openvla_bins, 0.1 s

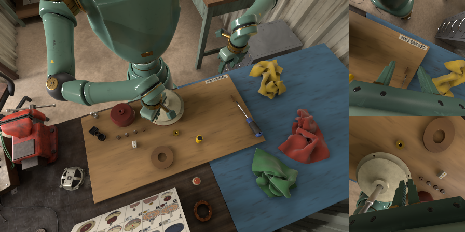R -75 -3 712, -1 38 92, -44 83 -35, 8. L 232 -216 768, 0 37 93, 87 -46 18, 54. Base. Camera 801, 0 -38 -93

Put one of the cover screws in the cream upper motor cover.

145 121 128 128 128 128 0 128 128 128 128 128 128 125 128 128 128
